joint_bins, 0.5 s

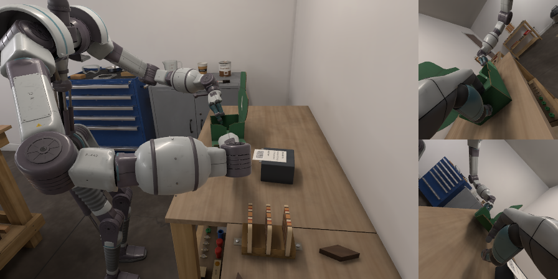R joints 47 54 -43 79 132 -70 -106, 663 -302 68, 24 52 -82, -14 85 50, 8, tips 22 37 154, 24 77 155, 9 54 93. L joints 43 47 -46 98 107 -46 -77, 640 103 46, 28 -42 -86, -1 90 -44, 0, tips 19 -51 151, 25 -74 155, 9 -57 78. Torso joints 552. Base. Camera 584 -1106 559, -1 89 -45, 100 -2 -6

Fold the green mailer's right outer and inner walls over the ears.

128 127 129 125 130 125 125 3 128 131 127 128 125 127 128 128 127 118 125 139 121 153 126 104 0 128 128 128 128 128 128 128 128 128 128 128 128 128
